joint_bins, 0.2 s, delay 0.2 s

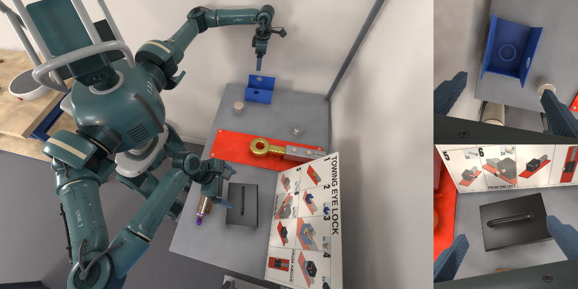R joints 95 39 -95 126 -122 75 74, 451 -72 228, 54 18 -82, 32 -95 1, 106. L joints 102 95 -93 92 -91 98 7, 337 576 233, 0 0 -100, 17 -99 0, 100. Torso joints 485. Base. Camera 547 -286 893, -27 45 -85, 91 41 -7

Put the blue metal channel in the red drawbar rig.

124 128 122 126 120 123 131 121 121 127 114 127 128 107 129 153 128 128 128 128
